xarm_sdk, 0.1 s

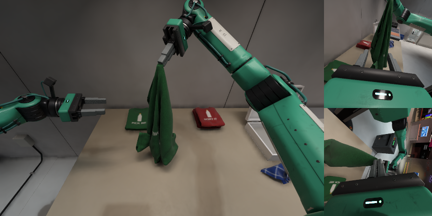R 568 0 1358, -64 50 -58, -46 35 82, 2. L 527 229 1203, 27 -95 -17, -96 -27 -1, 58. Base. Head 0 38. Camera 142 2 1496, 79 0 -62, 0 -100 0
right.set_servo_cartesian([568.4, -0.4, 1357.7, 125.3, 0.3, -127.9])
right.set_gripper_position(15)
left.set_servo_cartesian([526.5, 229.0, 1203.0, -176.9, -80.0, -77.2])
left.set_gripper_position(450)
base.move(0.0, 0.0, 0.0)
head.move(-0.1, 37.9)

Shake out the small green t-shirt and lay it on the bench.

right.set_servo_cartesian([568.5, -0.7, 1357.8, 125.2, 0.3, -127.8])
right.set_gripper_position(22)
left.set_servo_cartesian([526.4, 228.9, 1203.0, -176.9, -80.0, -77.3])
head.move(0.0, 38.0)
